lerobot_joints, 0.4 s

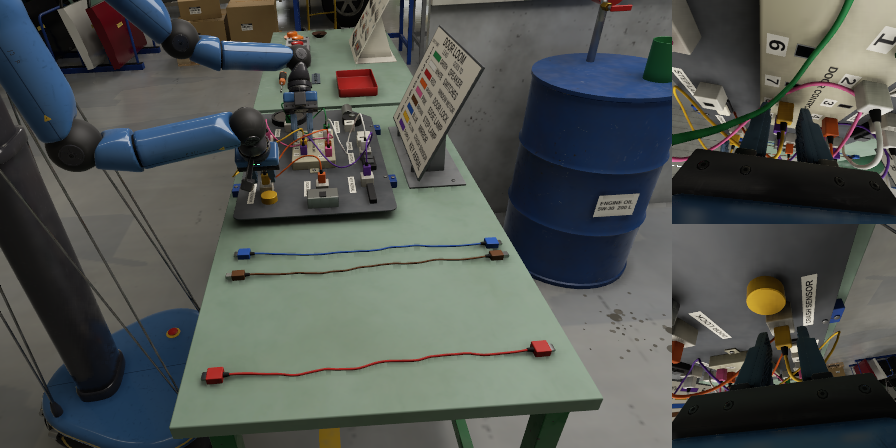R joints -6 3 91 34 -86 -76, 472 -49 78, 7 57 -82, -99 13 0, 32. L joints 7 33 48 34 -91 -107, 593 156 79, -8 -57 -82, 99 -13 0, 32. Torso joints 830. Base. Camera 483 -1101 634, 13 82 -56, 98 -18 -4
{"right_j1.pos": -6.1, "right_j2.pos": 3.3, "right_j3.pos": 91.0, "right_j4.pos": 33.9, "right_j5.pos": -85.9, "right_j6.pos": -76.0, "right_grip.pos": 34, "left_j1.pos": 7.2, "left_j2.pos": 32.6, "left_j3.pos": 48.5, "left_j4.pos": 33.5, "left_j5.pos": -91.0, "left_j6.pos": -106.7, "left_grip.pos": 34, "t1.pos": 830.5, "forward.pos": 0.0, "left.pos": 0.0, "turn_left.pos": 0.0}

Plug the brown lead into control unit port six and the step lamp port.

{"right_j1.pos": -8.9, "right_j2.pos": 4.7, "right_j3.pos": 99.4, "right_j4.pos": 26.0, "right_j5.pos": -95.4, "right_j6.pos": -70.7, "right_grip.pos": 34, "left_j1.pos": 4.7, "left_j2.pos": 30.6, "left_j3.pos": 62.3, "left_j4.pos": 26.1, "left_j5.pos": -99.1, "left_j6.pos": -101.0, "left_grip.pos": 34, "t1.pos": 830.5, "forward.pos": 0.0, "left.pos": 0.0, "turn_left.pos": 0.0}
